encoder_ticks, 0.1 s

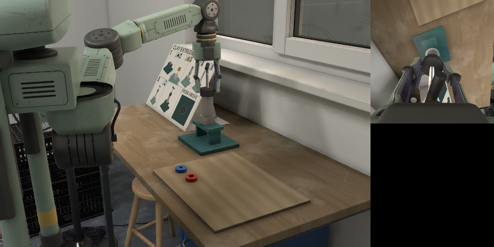R joints -88 110 86 65 73 101 -68, 595 490 203, 1 1 -100, -100 4 -1, 48. Torso joints 619. Base. Camera 296 -806 540, 16 93 -33, 98 -18 -3
1052,3303,3027,2784,2879,3199,1279,48,619,0,0,2048

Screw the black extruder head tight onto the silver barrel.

1057,3289,3011,2781,2898,3216,1581,39,618,0,0,2048
